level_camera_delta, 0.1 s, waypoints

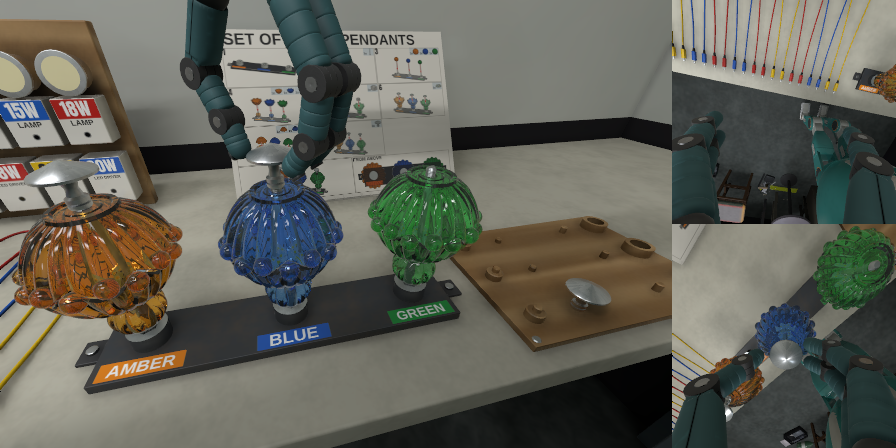R -47 59 199, 1 100 -1, 87 -1 -48, 43, tips 0 -31 146, 12 29 146, -12 29 147. L -424 -50 13, 0 100 0, 93 0 37, 126, tips 0 75 145, 12 -74 147, -12 -74 147. Base. Head -18 32. Camera 241, 0 53 85, 100 0 0

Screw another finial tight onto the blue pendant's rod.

R500500500500488501497t500504500i500496500m500496500 L500499500501501500500 B500500500 E502499
